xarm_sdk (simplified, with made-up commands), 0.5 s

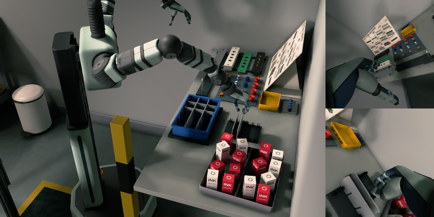R 644 -280 120, 7 -1 -100, 95 -31 7, 10, tips 13 28 104, 18 51 106, 4 50 106, -11 51 102. L 469 227 344, 0 0 -100, -100 0 0, 81, tips 13 10 103, 18 -89 104, 3 -89 105, -11 -90 102. Base. Camera 114 -1518 1076, 11 80 -58, 99 -16 -3
right.set_servo_cartesian([644.4, -279.7, 120.2, 176.0, -0.5, 72.0])
right.set_gripper_position(109)
right.move_thumb(12.9, 27.7, 104.1)
right.move_index(18.2, 50.8, 105.5)
right.move_middle(3.9, 50.4, 105.7)
right.move_ring(-10.7, 51.2, 102.1)
left.set_servo_cartesian([468.9, 227.1, 344.4, 179.9, 0.1, -90.0])
left.set_gripper_position(850)
left.move_thumb(12.6, 10.3, 103.3)
left.move_index(17.7, -89.0, 104.3)
left.move_middle(3.4, -89.5, 105.3)
left.move_ring(-10.6, -90.1, 102.1)
base.move(0.0, 0.0, 0.0)

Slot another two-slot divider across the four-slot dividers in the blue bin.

right.set_servo_cartesian([647.2, -282.2, 102.8, 176.2, -0.5, 70.1])
right.move_thumb(12.9, 27.6, 104.1)
right.move_index(18.2, 50.7, 105.6)
right.move_middle(4.0, 50.0, 105.2)
right.move_ring(-10.7, 51.2, 102.0)
left.set_servo_cartesian([468.8, 226.9, 344.4, 179.9, 0.1, -90.0])
base.move(-0.1, 0.1, 0.0)
